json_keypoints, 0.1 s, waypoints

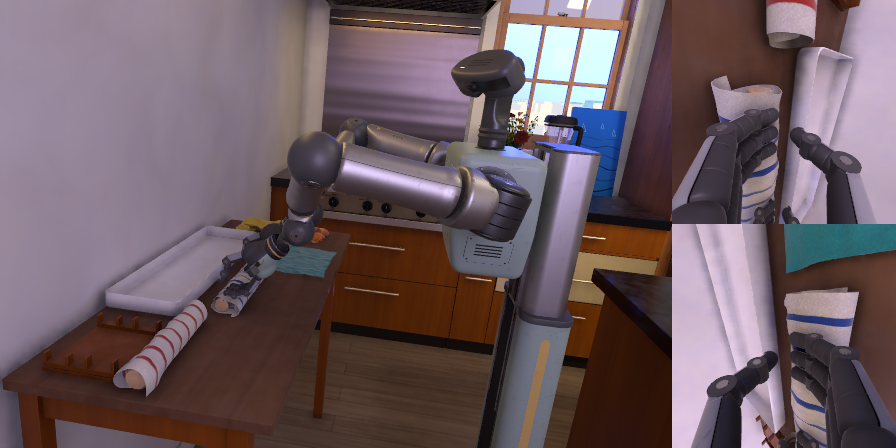R 648 -100 60, 71 -2 -70, -70 0 -71, 13, tips 0 -16 145, 23 14 147, 0 14 146, -23 14 146. L 645 72 61, 73 -2 -68, 68 -1 73, 13, tips 0 16 145, 23 -15 146, 0 -14 147, -23 -15 147. Base. Camera 268 1154 545, 11 -96 -27, -99 -13 8
{"right": {"points": [562.5, -98.5, 144.0, 659.7, -100.4, 71.8, 636.8, -100.5, 48.4], "thumb": [0.0, -16.4, 145.0], "index": [23.0, 14.5, 146.7], "middle": [0.0, 14.1, 146.5], "ring": [-23.0, 13.9, 146.2]}, "left": {"points": [557.4, 73.6, 143.1, 656.2, 71.6, 73.0, 633.6, 71.8, 49.0], "thumb": [0.0, 16.4, 144.8], "index": [23.0, -14.9, 146.1], "middle": [0.0, -14.3, 146.9], "ring": [-23.0, -14.8, 146.7]}, "base": [0.0, 0.0, 0.000]}

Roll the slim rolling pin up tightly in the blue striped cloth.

{"right": {"points": [574.2, -98.4, 142.6, 672.3, -100.3, 71.4, 648.1, -100.4, 46.5], "thumb": [0.0, -16.6, 145.1], "index": [23.0, 15.3, 147.0], "middle": [0.0, 14.7, 146.7], "ring": [-23.0, 16.1, 146.9]}, "left": {"points": [566.7, 74.4, 139.6, 668.0, 72.4, 73.1, 645.7, 72.7, 47.7], "thumb": [0.0, 16.3, 145.6], "index": [23.0, -15.6, 146.3], "middle": [0.0, -15.6, 147.1], "ring": [-23.0, -15.5, 146.3]}, "base": [0.2, 0.4, 0.001]}
